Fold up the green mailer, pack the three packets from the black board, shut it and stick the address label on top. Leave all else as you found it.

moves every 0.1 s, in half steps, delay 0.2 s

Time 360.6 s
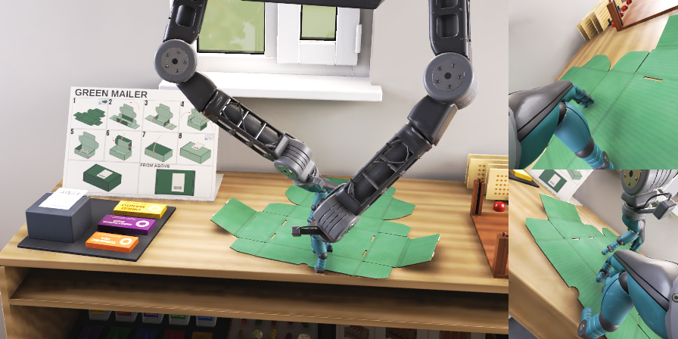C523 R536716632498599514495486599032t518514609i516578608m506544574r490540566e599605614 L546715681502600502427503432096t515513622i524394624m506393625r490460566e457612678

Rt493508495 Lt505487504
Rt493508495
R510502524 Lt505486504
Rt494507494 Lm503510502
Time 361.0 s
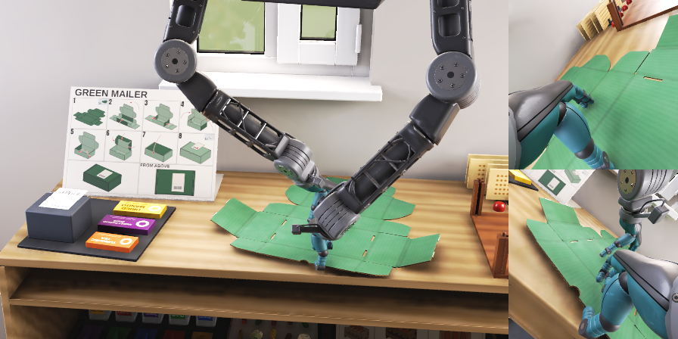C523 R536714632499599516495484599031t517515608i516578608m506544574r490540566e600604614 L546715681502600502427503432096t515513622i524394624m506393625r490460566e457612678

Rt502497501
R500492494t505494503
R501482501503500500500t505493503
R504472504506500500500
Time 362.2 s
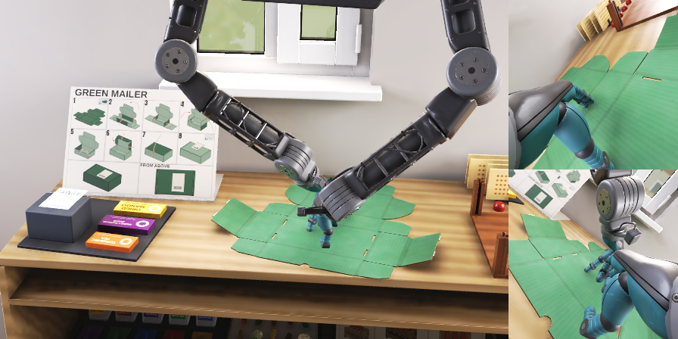C523 R539703640499597525495475597030t516516607i516578608m506544574r490540566e609602611 L547715681502600502426503432096t515513623i524394624m507394625r490460566e457612678

hold
R500500497 Lt505486504m501507502
Lt505487503
R501500496 Lt504488503m501507502
R501500496
hold
Lm500507502
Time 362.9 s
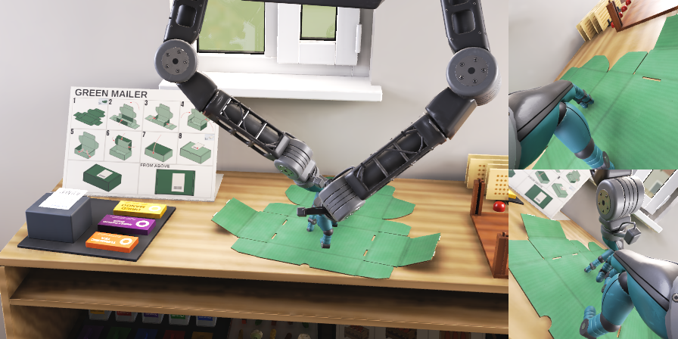C523 R539703639499597525495475597030t516516607i516578608m506544574r490540566e608602611 L547715681502600502426503432096t515513622i524394624m507394625r490460566e457612678

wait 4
Lt505489503
Lm501506503
hold
hold
hold
Lt506489503
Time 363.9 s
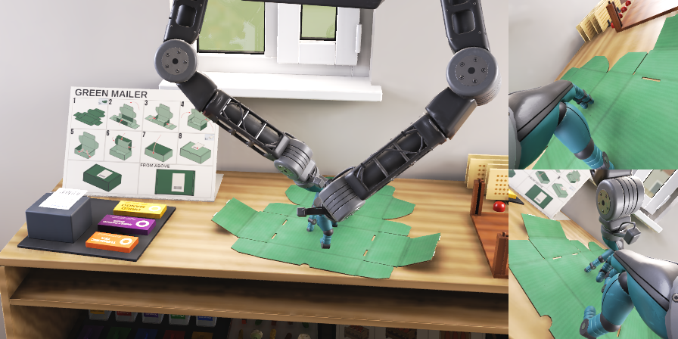C523 R539703639499597525495475597030t516516607i516578608m506544574r490540566e608602611 L547714681503600502426503433096t515513622i524394624m506394626r490460566e457612678

hold
Lt506490503m502506501
hold
Lm501505501
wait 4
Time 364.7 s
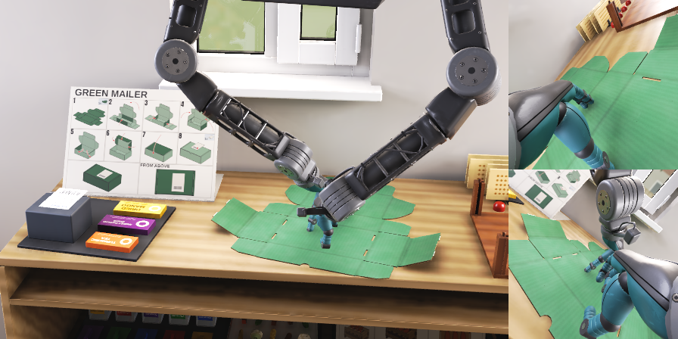C523 R539703639499597525495475597030t516516607i516578608m506544574r490540566e608602611 L547715681502600502426503433096t515513623i524394624m506394625r490460566e457612678

Lm501504502
hold
Lt505491502
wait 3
Lm501504501
Lt505492502
hold
hold
Lt504493502
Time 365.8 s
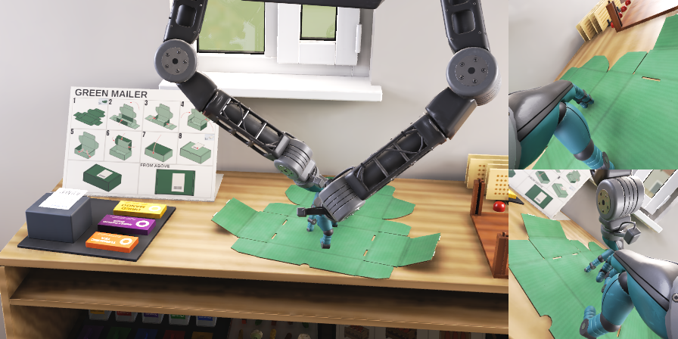C523 R539703639499597525495475597030t516516607i516578608m506544574r490540566e608602611 L547715681502600502426503433096t515513622i524394624m506393625r490460566e457612678

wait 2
Lm501504502
hold
Lt504493501
hold
Lm501504502
Lt505494501
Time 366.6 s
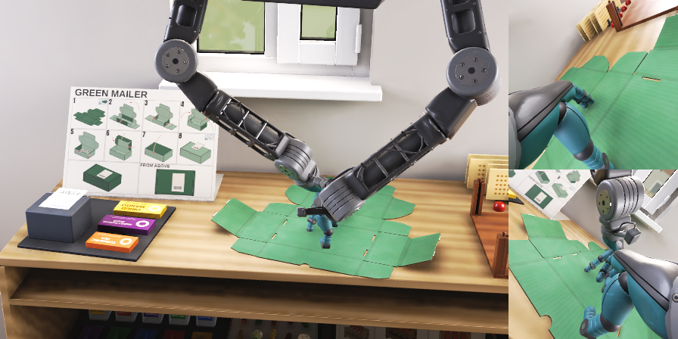C523 R539703639499597525495475597030t516516607i516578608m506544574r490540566e608602611 L547715681502600502426503433096t514513622i524394624m506394625r490460566e457612678

Lt504495501
hold
Lt504495501
Lt504495501
hold
hold
hold
Lm502505502
hold
hold
hold
hold
hold
hold
hold
hold
hold
Lm501506502
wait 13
Lm502506503
hold
hold
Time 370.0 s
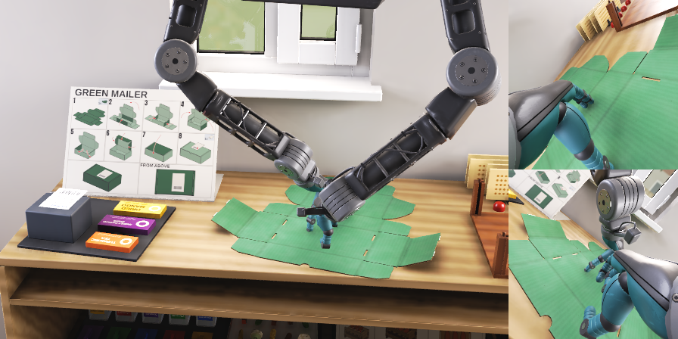C523 R539703639499597525495475597030t516516607i516578608m506544574r490540566e608602611 L547715681502600502426503433096t515514622i524394624m506393625r490460566e457612678

hold
Lm501506502
hold
Lm501506501
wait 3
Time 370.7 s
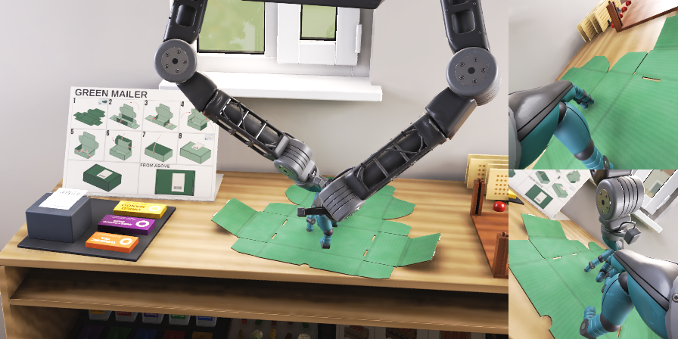C523 R539703639499597525495475597030t516516607i516578608m506544574r490540566e608602611 L547714681503600502426503433096t515514622i524394624m506394626r490460566e456612678

hold
Lm501505502
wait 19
Lm502505501
R498506490497500500500
R489520465490500499500 L490530499500500500500
R482538447484498499500 L491532497499500501500
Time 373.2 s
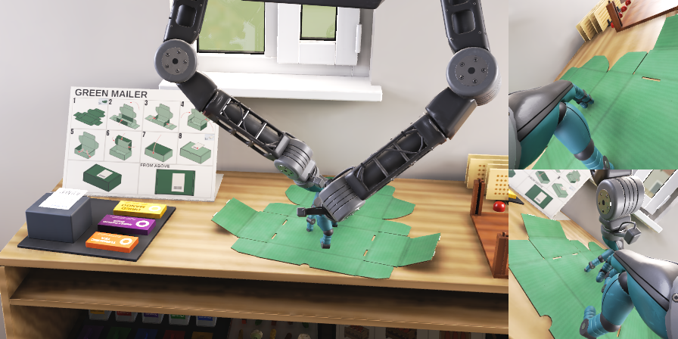C523 R539704639499597525495475597030t516516607i516578608m506544574r490540566e608602611 L547715681502600502426503433096t515514621i524394624m506394625r490460566e457612678

R483554457487498499500
R494560478492500500500 Lm501506503
R498544490494500500500 L489530497
R501522496
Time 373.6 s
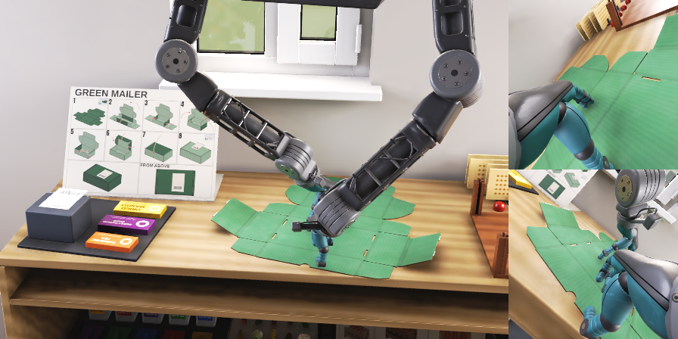C523 R536713630499599517494483598030t516516607i516578608m506544574r490540566e601603612 L547715681502600501426502432096t515514621i524394624m506394624r490460566e457612678

R503508500 Lm502505503
R503500506 Lm502505504
R507500513
R509500517
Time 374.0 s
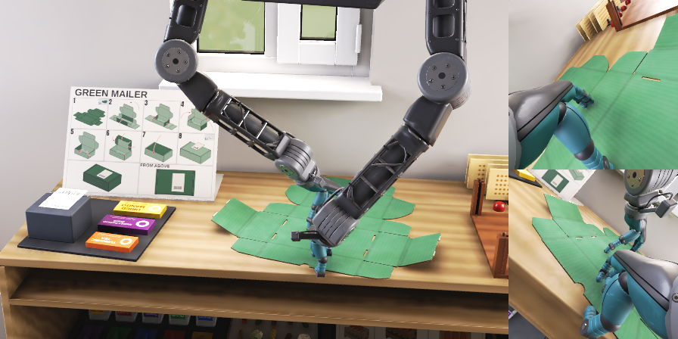C523 R536717630499599514494485599030t516516607i516578608m506544574r490540566e596605615 L547715681502600501426502433096t515514621i524394624m506394624r490460566e457612678

R510500518
R510500518
R509498517 Lm502506502
R507496515504500498500
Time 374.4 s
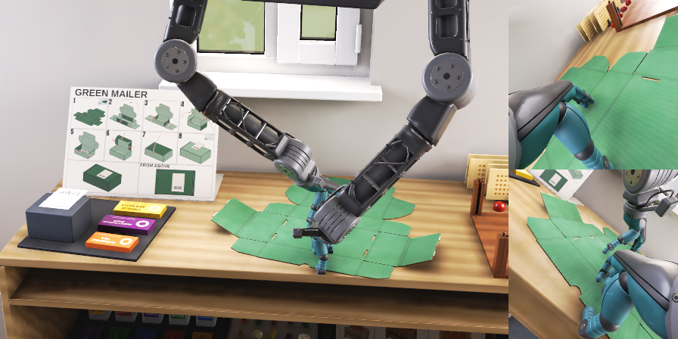C523 R537717632499599514494486599032t518514607i516578608m506544574r490540566e598605615 L547714681502600502426503432096t514513622i524394624m506393626r490460566e457612678

R507494513t497503499
R506490511t496505498
R507486513506500500500t495505498
R506486511t494506497
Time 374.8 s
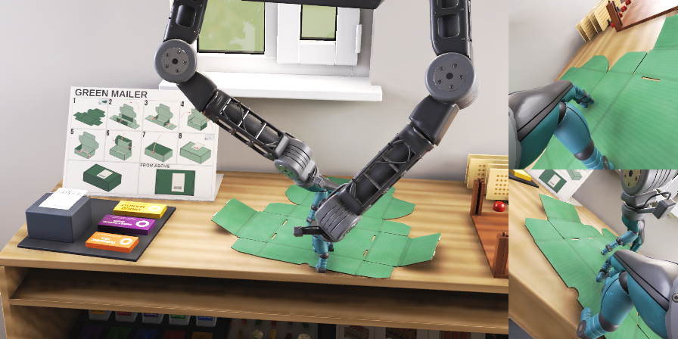C523 R537716633499599515494485599033t519513609i516578608m506544574r490540566e599605615 L547714681502600502426503432096t514513622i524394624m506393625r490460566e457612678

R504494510 Lm502507502
R503502506t494507496
R503504503t494506496
R501504499
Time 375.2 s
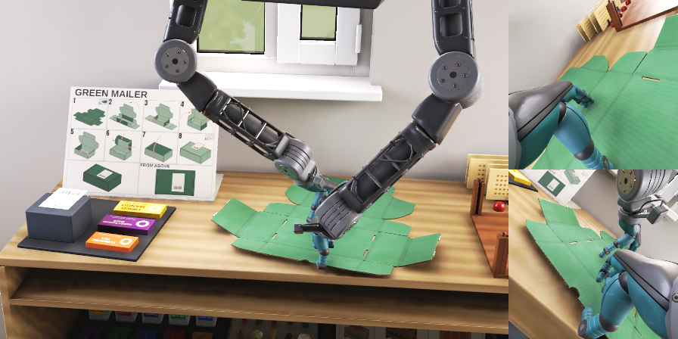C523 R537714632498599516494484598032t517514608i516578608m506544574r490540566e601604614 L547715681502600502426503432096t514513622i524394624m506393625r490460566e457612678

R500502497500500500500t495504497
R501504496499500499500t496503497
R503512497
R501516496497500500500t502497501
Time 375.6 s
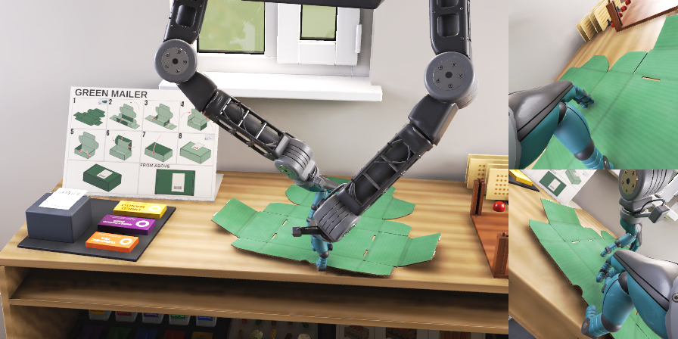C523 R536715631499599516494483598026t513519605i516578608m506544574r490540566e599605614 L547715681502600501426503432096t515514622i524394624m506393625r490460566e457612678

R503510503497500500500t504495502
R506504508
R507500513 Lm502507503
R507502513t502498501
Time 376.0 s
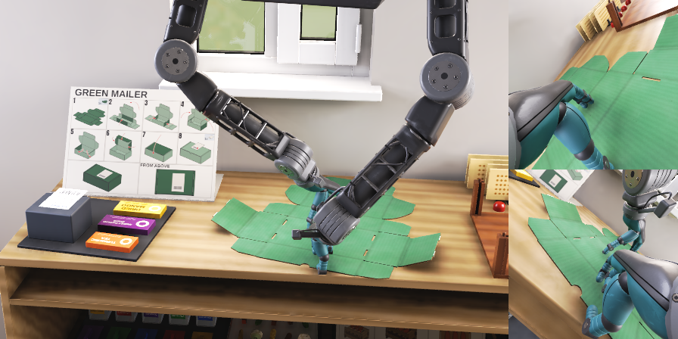C523 R537717631499599515494485599028t514518606i516578608m506544574r490540566e597605615 L547715681502600502426503432096t515514621i524394624m506394625r490460566e457612678

hold
R504504504
hold
hold
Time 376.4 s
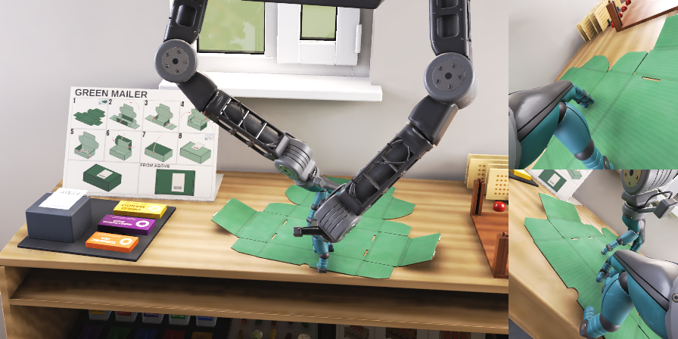C523 R537717633499599514494486599030t516516607i516578608m506544574r490540566e599605615 L547715681502600502426503432096t515514621i524394624m506394625r490460566e457612678

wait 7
Rt500501500
Rt500501499
hold
hold
hold
Rt500499500
hold
hold
hold
Rt500499500
hold
hold
Lm501506502
hold
hold
hold
hold
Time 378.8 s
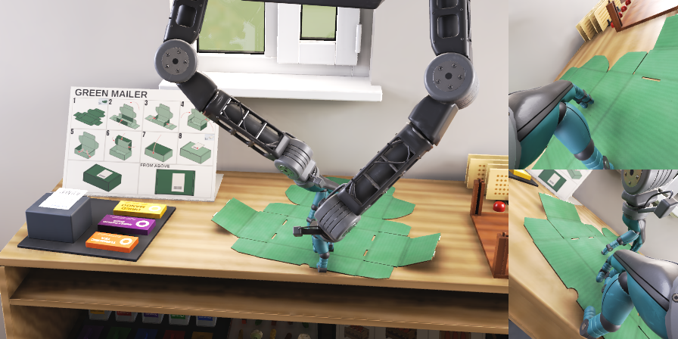C523 R537717633499599514494486599030t516516607i516578608m506544574r490540566e599605615 L547715681502600502426503433096t515514621i524394624m506394625r490460566e457612678

hold
hold
hold
Lm502506503
hold
hold
hold
hold
hold
hold
hold
hold
hold
hold
hold
hold
hold
Lm502506502
hold
hold
hold
hold
hold
hold
hold
hold
hold
hold
hold
hold
hold
Lm502506503
hold
hold
hold
hold
hold
hold
hold
Lm502506502
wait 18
Rt500500501
hold
R503504500500500500500
R501500493493500499500
R498498487490500499500
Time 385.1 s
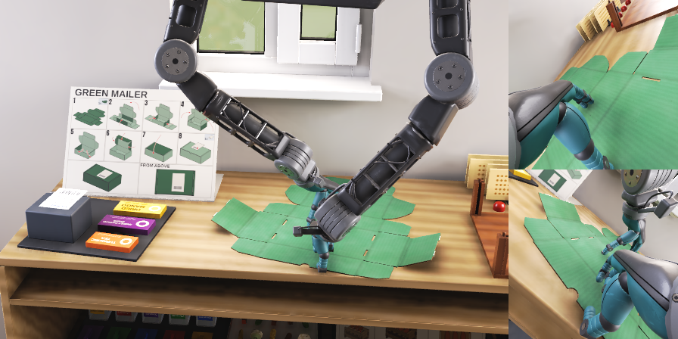C523 R537717633499599514494486599030t516516607i516578608m506544574r490540566e599605615 L547715681502600502426503432096t515514621i524394624m506394625r490460566e457612678

R494496480493500499500t500499500
R495498482t500500499
R497504489
R500510494
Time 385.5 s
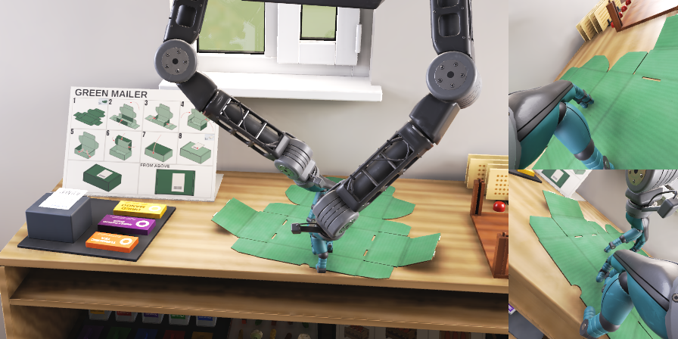C523 R537716631500600509494491599030t516516608i516578608m506544574r490540566e600604613 L547715681502600502426503432096t515514621i524394624m507394625r490460566e457612678

R501512499
R501510499
hold
R503506500
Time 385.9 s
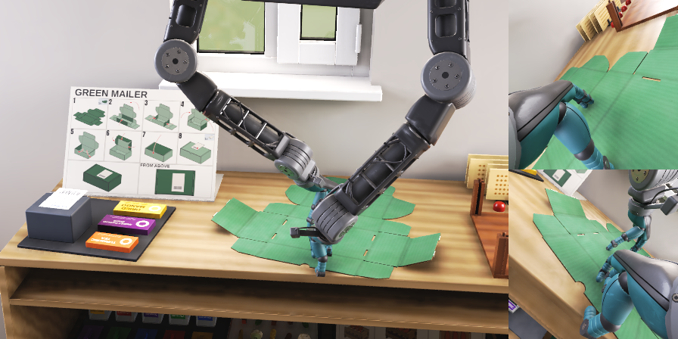C523 R536718629500600509494491599029t515517607i516578608m506544574r490540566e597605614 L547715681502600502426503432096t515514621i524394624m507394625r490460566e457612678

hold
Rt502499501
Rt502498501 Lm501505503
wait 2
R504506504t503498501
R506506506
R509506514
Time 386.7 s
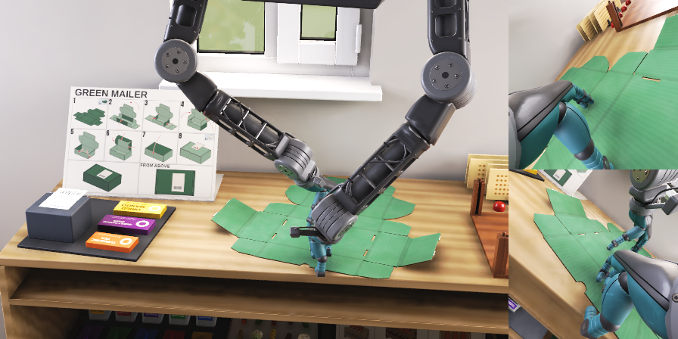C523 R536718629500600508494492599029t515517607i516578608m506544574r490540566e597605614 L547715681502600502426503433096t515514621i524394624m506394625r490460566e457612678

R510506521t502498500
R512508525
R512508522
R510508518t499500500 Lm502506502
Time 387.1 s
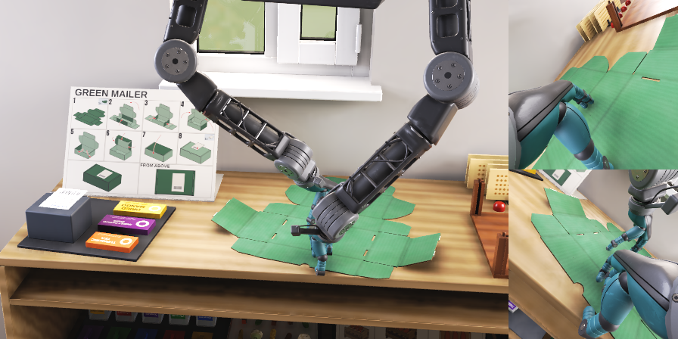C523 R536718631500600508494492599031t518515607i516578608m506544574r490540566e599605614 L547714681502600502426503433096t514514621i524394624m506393626r490460566e457612678

hold
Rt498501500
Rt497502500
Rt496502499
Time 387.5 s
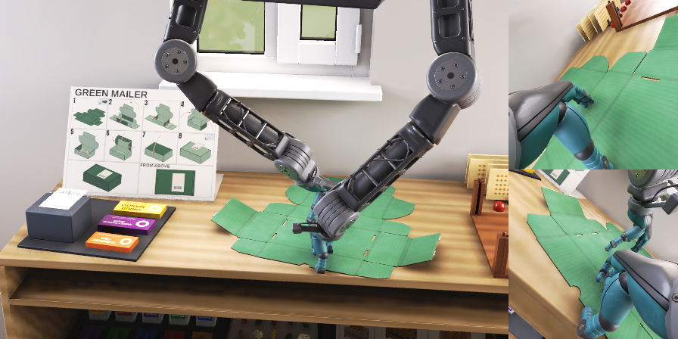C523 R537718632499600507494493600032t519514607i516578608m506544574r490540566e600605614 L547715681502600502426503433096t514513622i524394624m506393625r490460566e457612678

Rt496503499
Rt495503499
Lm503507502
Rt495503499
hold
Rt495504499 L490532499
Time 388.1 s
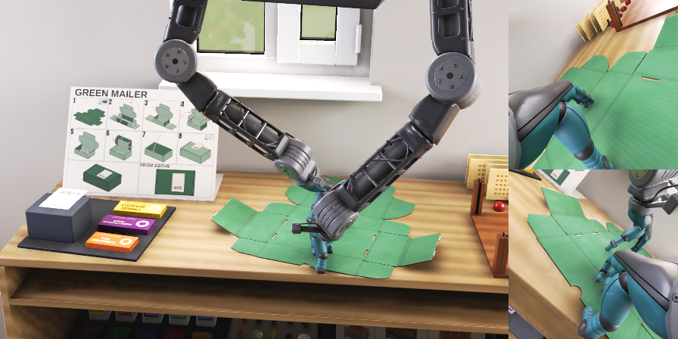C523 R537718632499600507494493600031t517515607i516578608m506544574r490540566e600605614 L547715681502600501426503432096t514513622i524394624m506393625r490460566e457612678

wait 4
Rt495504499 Lm502508502
hold
hold
Rt494505498 Lm502508503
hold
hold
Lm502509503
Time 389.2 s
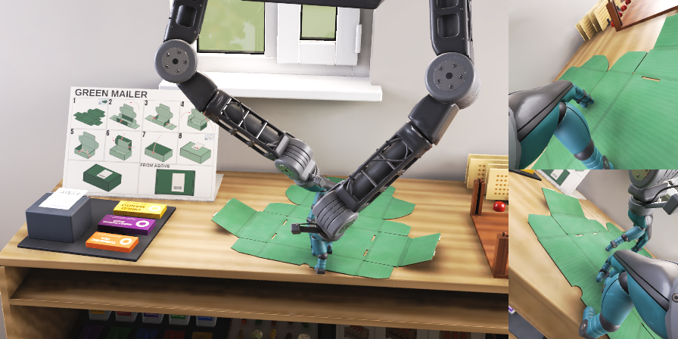C523 R536718632499600507494493600031t517515607i516578608m506544574r490540566e600605614 L547715681502600501426502432096t514513622i524394624m506393624r490460566e457612678

hold
R515506517
R516502518506500500500
R516498518510500498500
R515492517516500498500 Lm502510503
R509488517517500500500
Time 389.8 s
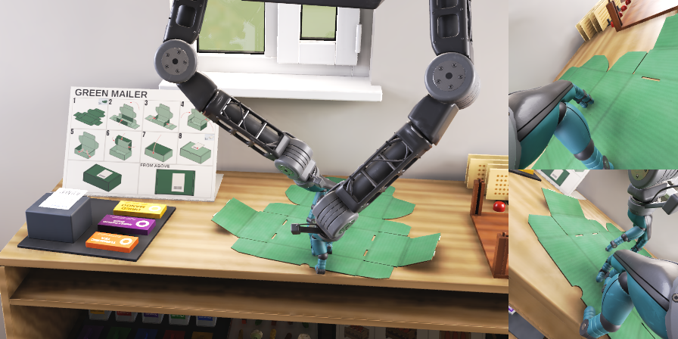C523 R536718632499600508494492599030t516516607i516578608m506544574r490540566e600605614 L547715681502600501426502432096t514513622i524394624m506393625r490460566e457612678

R510484518514498500500t495506497 Lm503510503
R510484518511500500500
Rt495506496 Lm503511503
hold
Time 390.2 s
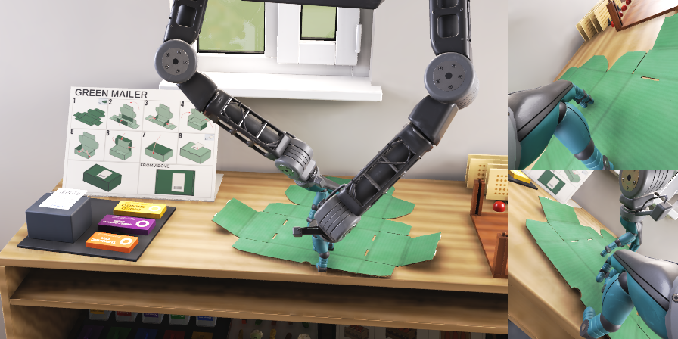C523 R537715632499598517494483598031t516515608i516578608m506544574r490540566e599605614 L547715681502600501427502432096t515513622i524394624m506392625r490460566e457612678

hold
Rt494507495
Lm503512503
hold
hold
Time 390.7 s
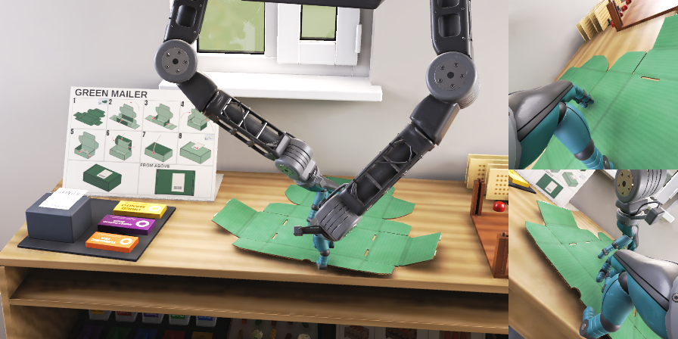C523 R537714632498598519495481598031t516515608i516578608m506544574r490540566e599605614 L547715681502600501427502432096t515513622i524394624m506392625r490460566e457612678

R508502518
R506504514501500499500t495505495
R504506510t495505495 Lm503513503
R503506506
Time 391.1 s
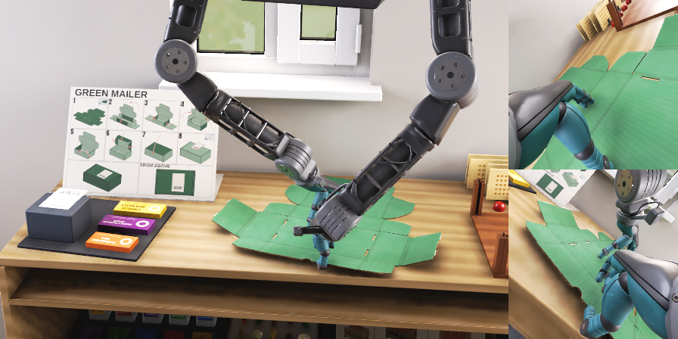C523 R537714632498598519495481598029t516517607i516578608m506544574r490540566e599605614 L547715681502600501427502432096t515513622i524394624m506393625r490460566e457612678

R501504501500498500500t496502497
R500502497499498499500
R500510497493500499500t498499498
R498520496484500499500t501497500 Lm503512503
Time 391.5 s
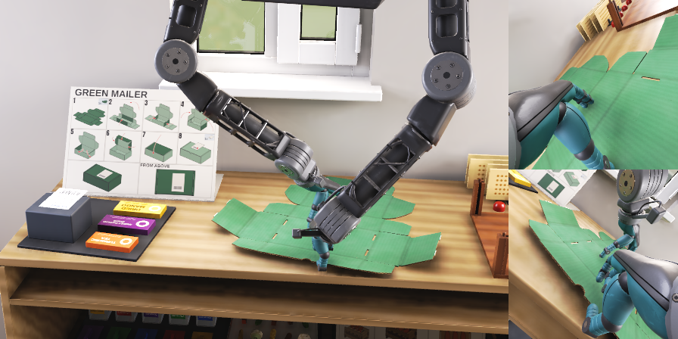C523 R537715631498598519494481598026t513520605i516578608m506544574r490540566e598605614 L547715681502600502427503432096t515513622i524394624m506393625r490460566e457612678

R503520500487500499500t504495502
R506510508t504495502
R507502513
R509502514t502498501
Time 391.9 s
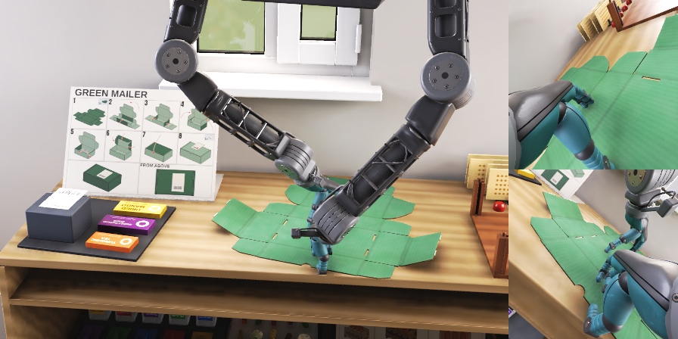C523 R536718631499599512494488599026t513520605i516578608m506544574r490540566e597605615 L547715681502600502427503432096t516514621i524394624m507394625r490460566e457612678

R507502513
hold
hold
Lm502512503
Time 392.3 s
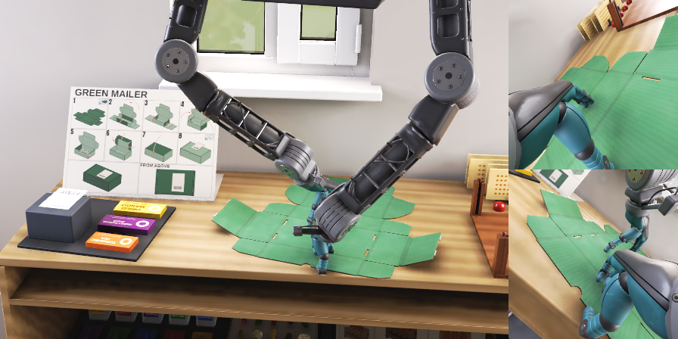C523 R537718632499599511494489599031t517515607i516578608m506544574r490540566e599605615 L547715681502600502427503432096t515514621i524394624m507394625r490460566e457612678

hold
Rt498502499
Lm502511503
hold
Rt498503499
Rt498503499
Lm502511502
Rt497503499
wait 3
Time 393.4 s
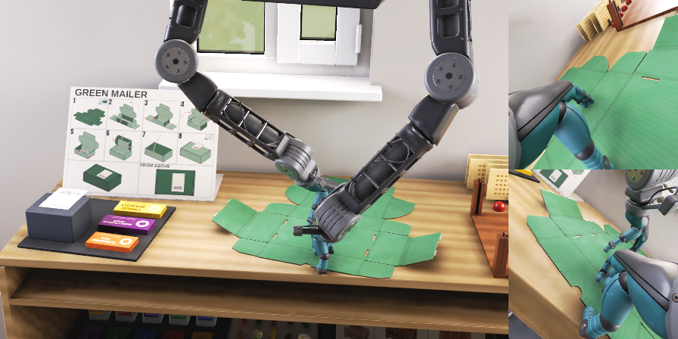C523 R537718632499599511494489599031t517515607i516578608m506544574r490540566e599605615 L547715681502600502426503432096t515514621i524394624m506394625r490460566e457612678

Rt497503499
Rt497504499
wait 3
Rt497504498
hold
R506504511500500500500
R506506514499500499500 L487534496m503511503
R508508518499500499500 L487536496
R510508524499500499500
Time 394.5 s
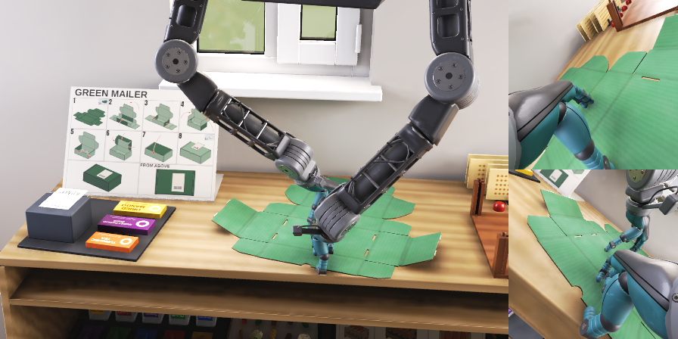C523 R537718632499600510494490599030t516516607i516578608m506544574r490540566e599605615 L547715681502600502426503432096t515514621i524394624m506394625r490460566e457612678

R513506527501500499500
R513500527508500500500 Lm503512503
R512494525514500500500
R510490524518500498500
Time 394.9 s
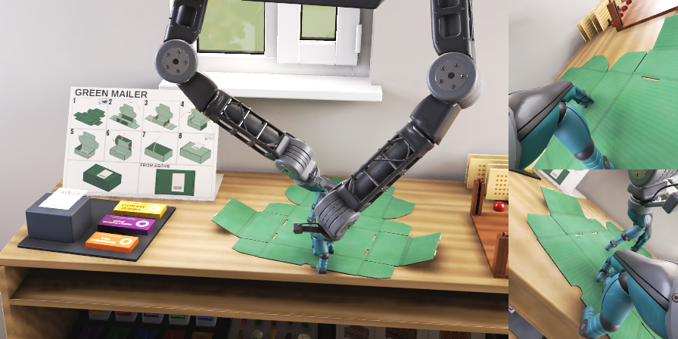C523 R537718632499600507494492600031t517515607i516578608m506544574r490540566e600605614 L547715681502600501427503432096t515514622i524394624m506393625r490460566e457612678

R509482522520500500500t494507497
R509476525517500500500t494508496
R512474528514500500500t493508495
R512470534511500500500t493509494
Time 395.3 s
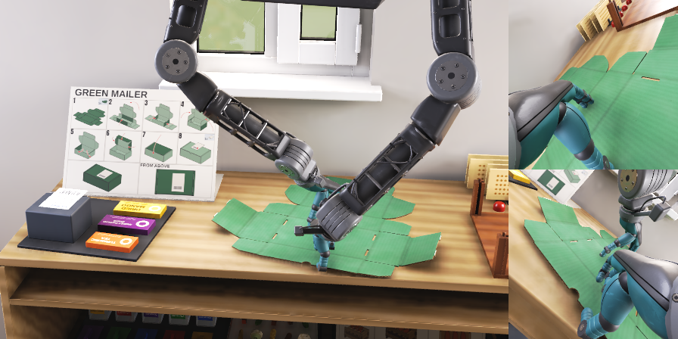C523 R538715633499599517494483598033t518513609i516578608m506544574r490540566e600605614 L547715681502600501427503432096t515513622i524394624m506393625r490460566e457612678

R515468539511502500500
R517470543513502498500t492510494
R517476546513500498500t493509494
R518484545
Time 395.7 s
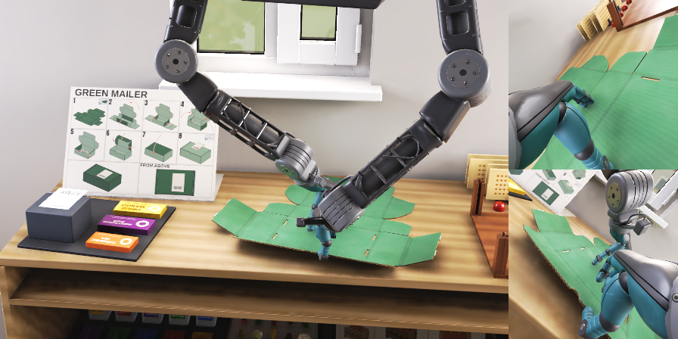C523 R538707634498597523494477597031t517515607i516578608m506544574r490540566e605603612 L547715681502600501427502432096t514513622i524394624m506393625r490460566e457612678

R517494541508500500500t495504496
R513504529t497500498 Lm504513503
Rt499497500
R509510517504500498500t500494502
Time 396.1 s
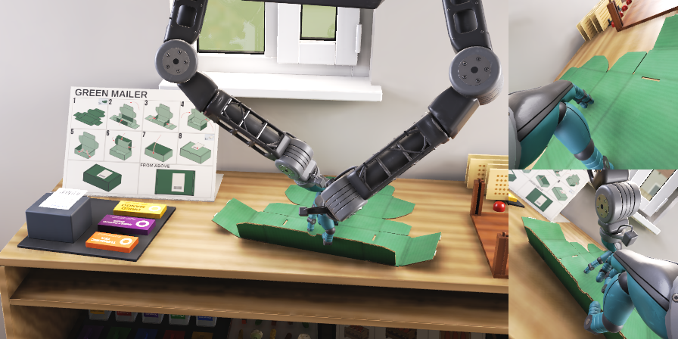C523 R540702639498596527494473596021t512525603i516578608m506544574r490540566e610601611 L547715681502600502427503432096t515514621i524394624m506393625r490460566e457612678

Rt501493502
Rt502492503 Lm503513504
Rt502492502
Rt501493501
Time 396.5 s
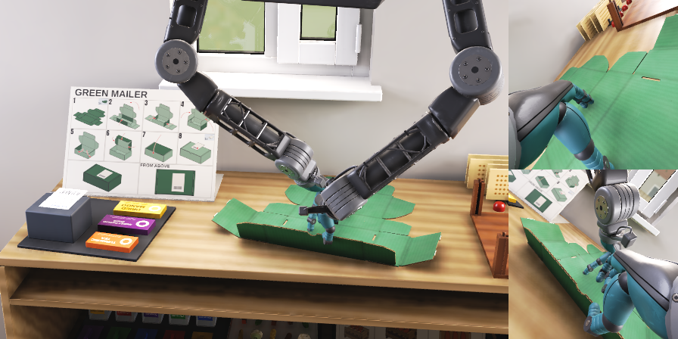C523 R540701639498596527494473596025t513521604i516578608m506544574r490540566e610601611 L547715681502600502427503432096t515514621i524394624m506393625r490460566e457612678

Rt500495500
hold
hold
Rt498501499 Lm504513503
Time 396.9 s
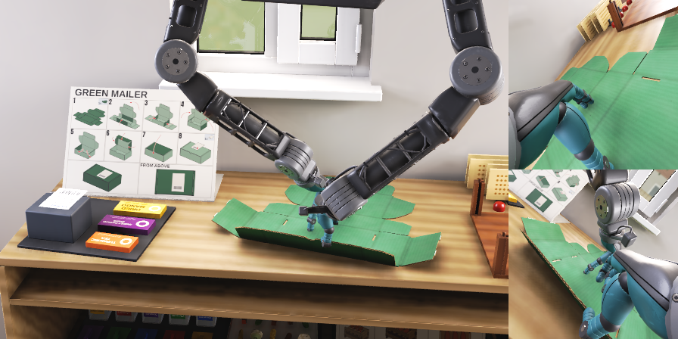C523 R540702639498596527494473596033t517513608i516578608m506544574r490540566e610601611 L547714681502600502427503432096t515514621i524394624m506394626r490460566e457612678

Rt498502498
Rt498503498 Lm504513502
Rt497504498
Rt497504498
Rt497504498
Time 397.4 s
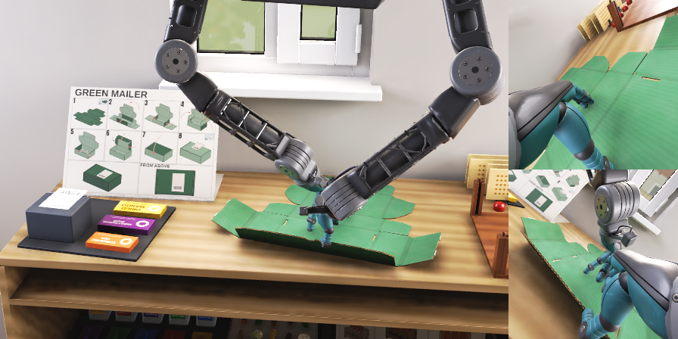C523 R540702639498596526494474596033t517513608i516578608m506544574r490540566e610601611 L547714681502600502427503432096t515514621i524394624m506394626r490460566e457612678

hold
Rt497503498
hold
hold
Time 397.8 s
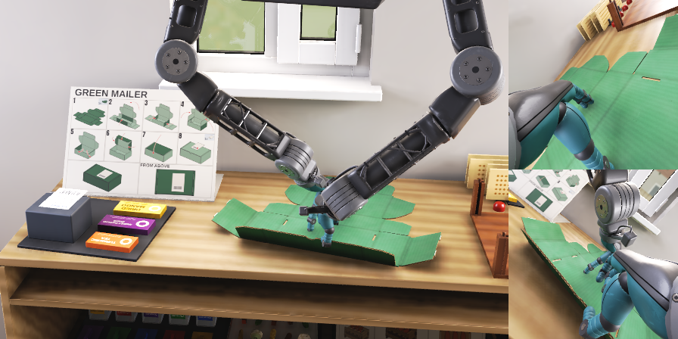C523 R540702639498596526494474596030t516516607i516578608m506544574r490540566e610601611 L547715681502600502427503432096t515514621i524394624m506394625r490460566e457612678

hold
hold
hold
Rt498499500
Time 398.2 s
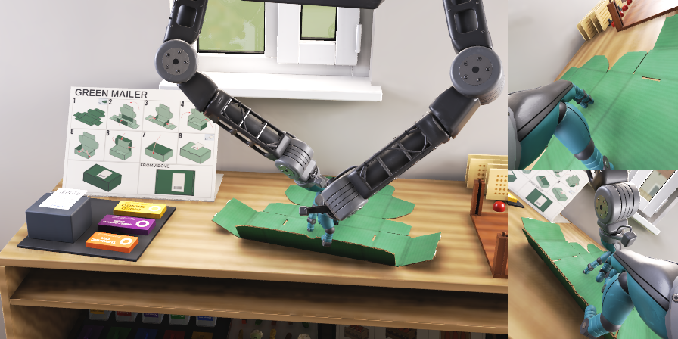C523 R540702639498596527494473596028t515518606i516578608m506544574r490540566e610601611 L547715681502600502427503432096t515514621i524394624m506394625r490460566e457612678

Lm503512503
hold
hold
hold
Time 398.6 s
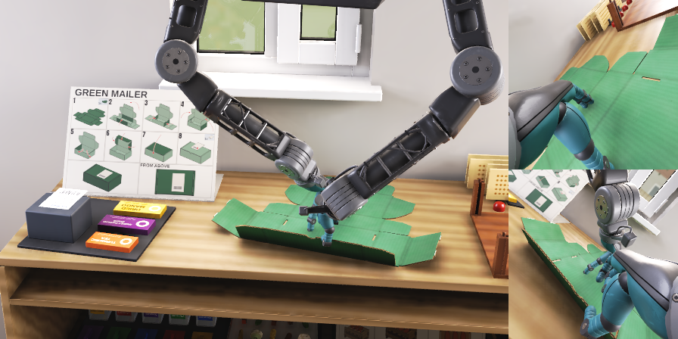C523 R540701639498596527494473596029t515517607i516578608m506544574r490540566e610601611 L547715681502600502427503432096t515514621i524394624m506394625r490460566e457612678

Rt499500500
hold
hold
hold
Rt498501499
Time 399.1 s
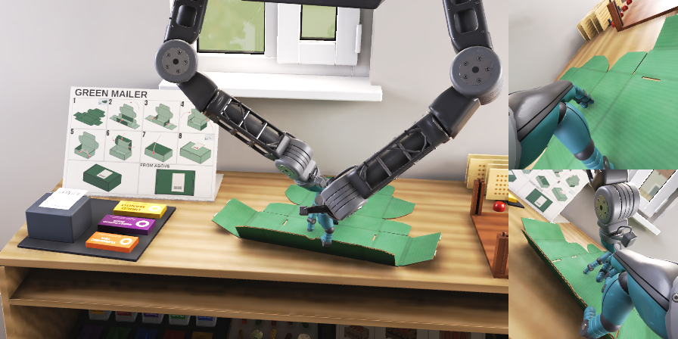C523 R540701639498596527494473596031t516515607i516578608m506544574r490540566e610601611 L547715681502600502427503432096t515514621i524394624m506393625r490460566e457612678

hold
hold
Rt498502499
hold
hold
hold
Rt498502499
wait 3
